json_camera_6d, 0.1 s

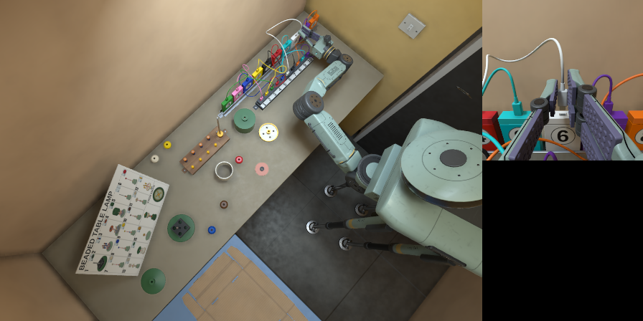R 293 -610 1457, -72 -68 17, 70 -69 18, 12. Base. Camera 1440, 1 -23 -97
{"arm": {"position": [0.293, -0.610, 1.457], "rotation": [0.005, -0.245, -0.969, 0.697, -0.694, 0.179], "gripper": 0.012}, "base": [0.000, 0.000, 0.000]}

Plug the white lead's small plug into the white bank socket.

{"arm": {"position": [0.283, -0.617, 1.471], "rotation": [0.001, -0.246, -0.969, 0.699, -0.693, 0.177], "gripper": 0.000}, "base": [0.000, 0.000, 0.000]}
